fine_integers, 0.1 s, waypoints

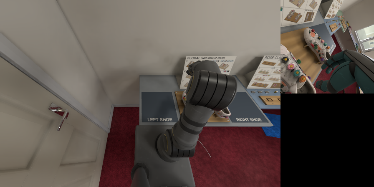R 362 -246 1017, -28 -1 -96, 3 -100 0, 27, tips 13 18 104, 22 58 106, 6 58 105. Base. Head 0 56. Camera 11 159 1537, 56 0 -83, 0 -100 0
36199,-24576,101653,31077,463,-4413,2693,1263,1826,10446,2153,5751,10569,562,5807,10517,0,0,0,5,9781

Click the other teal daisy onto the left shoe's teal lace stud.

33932,-24581,106334,31065,581,-4508,4349,1265,1168,10438,2040,6683,10506,563,6714,10543,-8,67,1,-85,9729
